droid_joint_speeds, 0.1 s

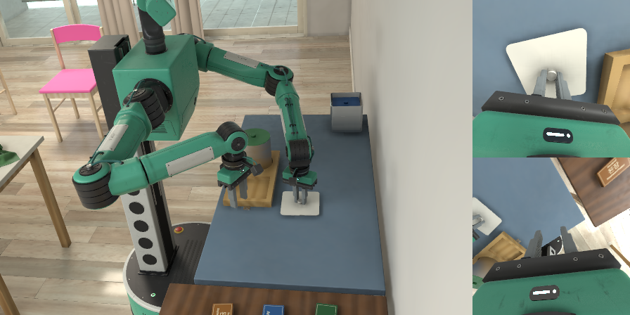R joints 103 92 -99 126 -88 94 -118, 397 -459 243, 0 0 -100, -45 -89 0, 37. L joints 75 -7 -101 67 80 -76 -33, 551 -168 21, 0 0 -100, -94 35 0, 18. Torso joints 627. Base. Camera 671 -1594 1131, -19 82 -54, 98 17 -9

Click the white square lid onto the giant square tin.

[0.01, 0.00, 0.01, 0.00, 0.01, 0.01, 0.01, 0.66, 0.16, 0.11, 0.00, 0.19, 0.12, -0.04, 0.05, 1.00, -0.004, 0.000, 0.000, 0.00]
